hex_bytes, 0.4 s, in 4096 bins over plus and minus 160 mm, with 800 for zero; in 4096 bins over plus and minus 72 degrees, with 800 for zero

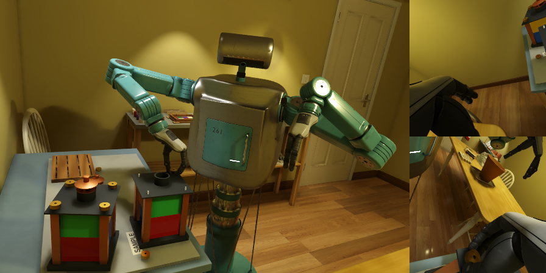R -60 404 908, 0 100 0, 92 0 -39, 19, tips 15 29 125, 24 63 126, 7 64 127. L 288 284 800, 0 100 0, 42 0 91, 96, tips 15 12 123, 21 -106 124, 4 -106 125. Base. Camera 1384, 3 29 96, 99 -11 0

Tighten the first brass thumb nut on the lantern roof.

7FC8028028007FE862FD582897D7587EE76E7C17EC7567A9800800800800800800000800800800800800800800800800800800800
